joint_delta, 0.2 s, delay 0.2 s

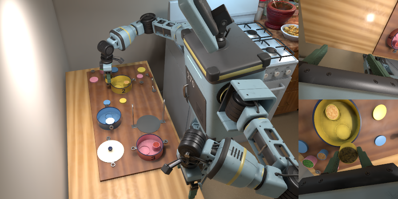R joints 87 64 -89 93 84 -80 -143, 460 -412 107, 1 0 -100, 12 99 0, 48. L joints 107 92 -83 130 100 -102 39, 277 420 265, -1 0 -100, 0 -100 0, 110. Torso joints 511. Base. Camera 513 839 1097, -17 -70 -69, -97 23 0

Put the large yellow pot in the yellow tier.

R477566498588490520418497 L500499500499500500500500 B500500500
